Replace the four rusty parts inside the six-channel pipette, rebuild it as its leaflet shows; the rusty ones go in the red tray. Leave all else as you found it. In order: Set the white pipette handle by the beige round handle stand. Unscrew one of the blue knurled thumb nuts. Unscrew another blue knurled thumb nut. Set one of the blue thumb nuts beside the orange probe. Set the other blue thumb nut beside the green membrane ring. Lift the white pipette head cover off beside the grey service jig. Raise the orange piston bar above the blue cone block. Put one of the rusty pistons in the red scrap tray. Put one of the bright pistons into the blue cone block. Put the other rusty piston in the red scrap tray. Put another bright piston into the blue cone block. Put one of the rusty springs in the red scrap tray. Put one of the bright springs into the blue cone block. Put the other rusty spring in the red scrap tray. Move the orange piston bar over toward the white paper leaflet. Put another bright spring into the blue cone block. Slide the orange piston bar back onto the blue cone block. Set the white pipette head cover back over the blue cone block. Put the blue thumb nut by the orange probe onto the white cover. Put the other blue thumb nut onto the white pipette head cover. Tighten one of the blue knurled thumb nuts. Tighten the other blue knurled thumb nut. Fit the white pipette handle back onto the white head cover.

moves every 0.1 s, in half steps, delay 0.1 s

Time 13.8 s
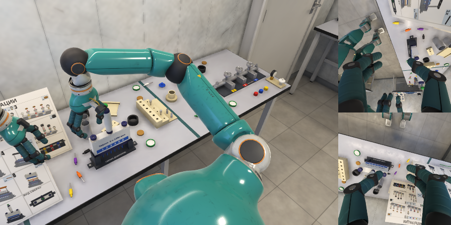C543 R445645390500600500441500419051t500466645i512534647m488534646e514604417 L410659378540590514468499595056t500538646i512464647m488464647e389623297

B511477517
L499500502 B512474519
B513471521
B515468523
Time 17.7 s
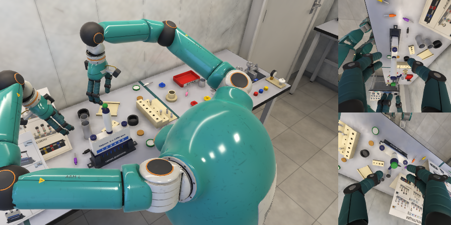C543 R447645429500600500469500405051t500466645i512534647m488534646e504604475 L416659406534590526441500580056t500538646i512464647m488464647e421623322

R504540503 L519530515505500493500
R502554504500502500500 L526540521506500490500
R502560504500502500500 L530544523509500487500
R501564502 L533552526513500482500
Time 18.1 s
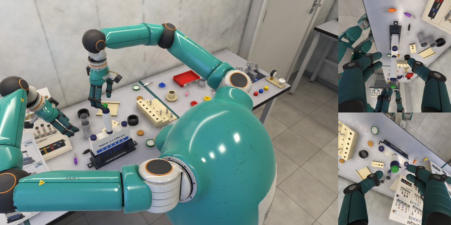C543 R447655429500600500468500405051t500466645i512534647m488534646e503610478 L421666410539587529441500580056t500538646i512464647m488464647e421629322

R500564500 L538560530516500479500
R500556500 L540562531518500478500
R500546500e498518505 L540564531518500478500
R500534500 L540560531516500479500
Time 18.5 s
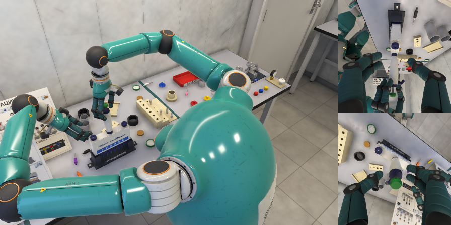C543 R448668429500600500468500405051t500466645i512534647m488534646e503617480 L430679416553576539441500580056t500538646i512464647m488464647e420641322

R500524500 L543556532513500482500
R500512500 L540548531510500488500
L536542527505500493500
L529534521
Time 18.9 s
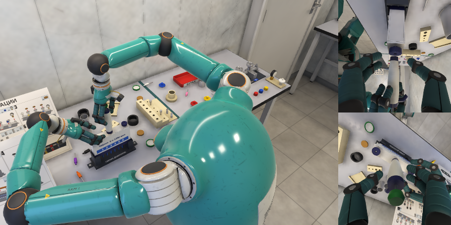C543 R448672429500600500468500405051t500466645i512534647m488534646e503618480 L440691424561565545441500581056t500538646i512464647m488464647e421652324

L525528519
L521520514
L514514511
L506508504
